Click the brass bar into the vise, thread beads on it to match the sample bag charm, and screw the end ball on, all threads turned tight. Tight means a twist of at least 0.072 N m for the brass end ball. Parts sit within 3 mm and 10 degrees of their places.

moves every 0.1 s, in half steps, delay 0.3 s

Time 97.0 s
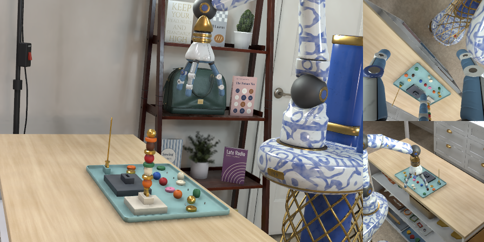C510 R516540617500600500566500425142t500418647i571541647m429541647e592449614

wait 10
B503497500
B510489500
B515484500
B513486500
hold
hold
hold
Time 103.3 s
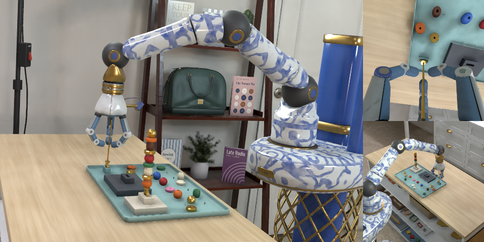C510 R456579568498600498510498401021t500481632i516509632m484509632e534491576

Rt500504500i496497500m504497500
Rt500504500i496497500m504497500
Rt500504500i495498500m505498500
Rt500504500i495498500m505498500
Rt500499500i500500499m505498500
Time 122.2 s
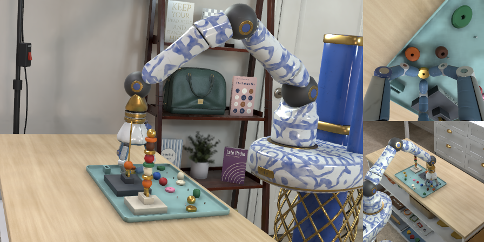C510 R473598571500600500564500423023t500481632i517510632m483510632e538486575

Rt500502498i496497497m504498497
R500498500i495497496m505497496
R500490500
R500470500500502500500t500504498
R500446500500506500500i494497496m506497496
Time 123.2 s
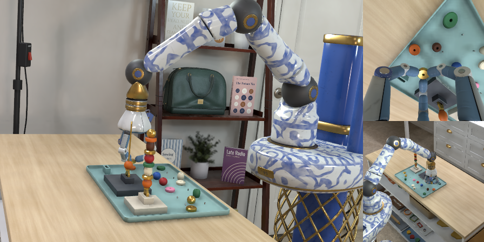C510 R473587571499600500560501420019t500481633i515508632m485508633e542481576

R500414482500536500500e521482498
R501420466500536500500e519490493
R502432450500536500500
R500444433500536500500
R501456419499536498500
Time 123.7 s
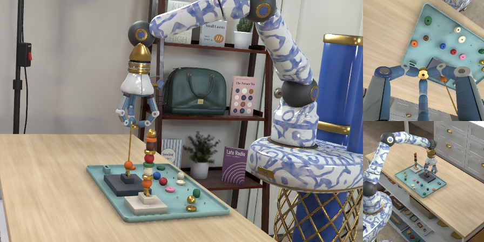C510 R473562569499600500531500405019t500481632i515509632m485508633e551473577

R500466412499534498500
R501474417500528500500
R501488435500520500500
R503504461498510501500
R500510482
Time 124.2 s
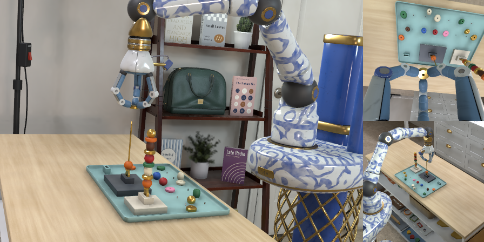C510 R474547550500600500499500400019t500481632i515509633m485508633e552476571

hold
hold
hold
hold
R500500500
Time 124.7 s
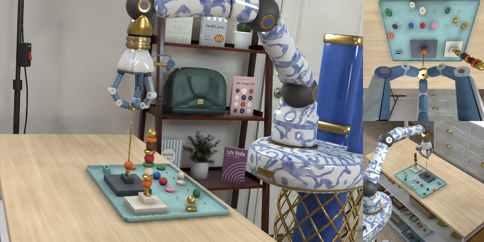C510 R474547540500600500489500401019t500481632i515509633m485508633e551480568

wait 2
R500514500
R500528500
R500534500
R500532500
R500528500
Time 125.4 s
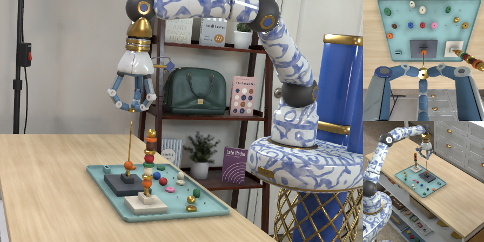C510 R474549540500600500489499401019t500481632i515509633m485508633e551480567

R500526500e499510489
R500546500e499516485
R500568500
R500578500
R500574500
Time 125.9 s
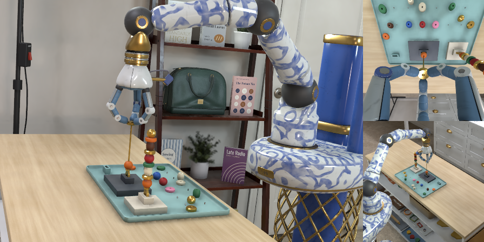C510 R474557540500600500489499401019t500481632i515509632m485508633e551482566

R500554500500500500500t500507496i492495495
R500532500
R500514500
hold
hold
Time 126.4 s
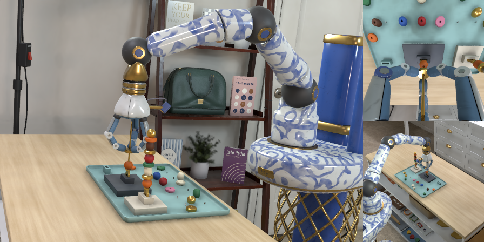C510 R474575540500600500489500401019t500482632i515509633m485508633e549487563

hold
R500496500t500503497i496497497m505498497
R500492500t500500499i499500500m501500500
R500480500t500499500i501501500m499501500
R500464500t500498500i502501500m498501500
R500436500t500497501i503502500m497501500
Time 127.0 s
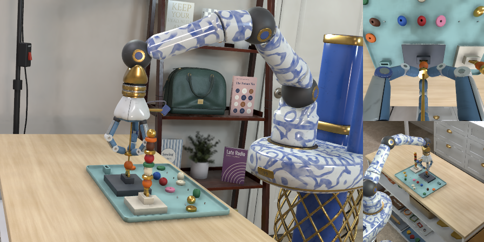C510 R474576540500600500489500401019t500481632i515508633m485508633e548488562

R503410501t500496500i504502500m495503500e513474512
R504394504i503502500e516472514
R513402509
R538454530m499501500
R565512552
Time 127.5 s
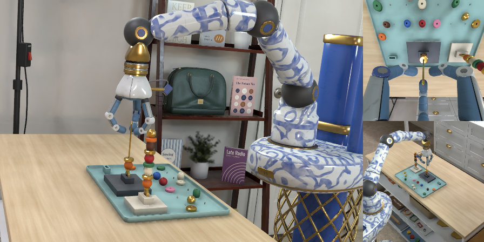C510 R474560540499600499489499401027t500478632i518510633m482510633e550483564

R577546560
R577556560
R576560558e546464519
R576562558e538472517
R569570552
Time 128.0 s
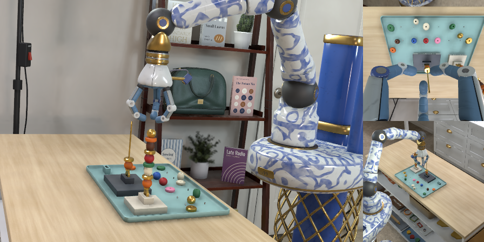C510 R488557551499600499489499401030t500477632i520511633m480512633e562470570

R559578546
R544582534
R527580522
R513562512
R504538504
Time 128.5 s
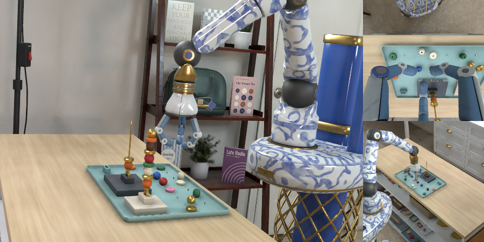C510 R506576565499600499489499401030t500477632i520511633m480512633e570463575

R502516499
hold
R500500500
hold
hold
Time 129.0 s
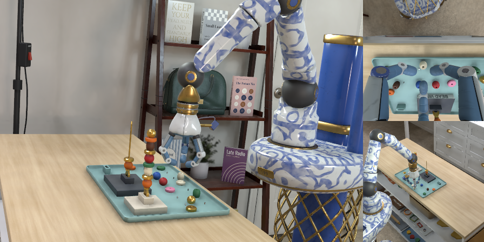C510 R509588567500600500489500401030t500477632i520511633m480512633e566467572

Rt500501500i499500499m501500499
Rt500503499i496498498m504498498
Rt500502501i498499500m502499500
Rt500501500i499499500m501499500
Rt500503499i496497498m504497498
Rt500500499i500499500m500499500
Rt500502499i496498498m504498498
Rt500500501i501501501m499501501
R500504500t500501500i498499500m502499500
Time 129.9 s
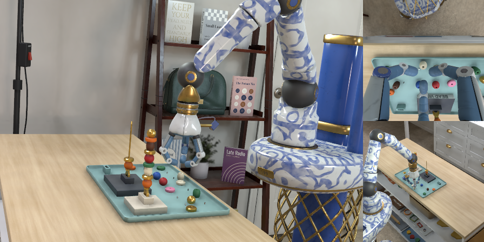C510 R509588567500600500489500401025t500479632i517510632m482510632e566467572

R500512500t500500502i502501502m499501502
R500524500t500500501e488516486
R500534500
R500534500
R498524501
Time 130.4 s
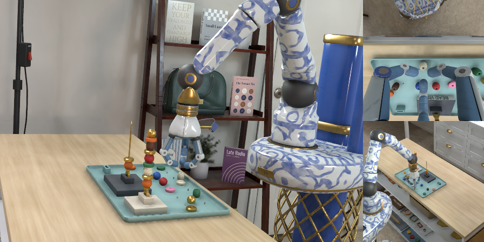C510 R509590567500600500489500401021t500481632i515509632m484509632e565467572

R500516500
R500512500
R500508500
hold
hold
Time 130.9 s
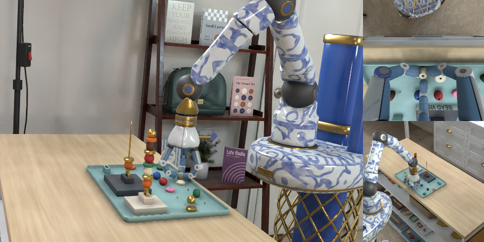C510 R508597567500600500489500401023t500480633i517510633m484510633e561471569

Rt500503500i497499500m502498500
Rt500505500i496498500m504497500
Rt500505500i496497500
Rt500505500i496497500m505497500
Rt500500499i499499499m501500499
Rt500502498i495497497m504498497
Rt500505496i492495494m508496494
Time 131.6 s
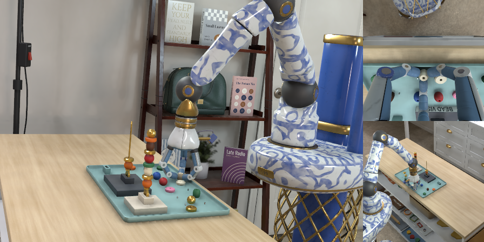C510 R508597567500600500489500401016t500484633i514508633m486508633e561472569

Rt500507495i491495493m509495493
Rt500506496
R501492502m508496495
R500478500
R499452498
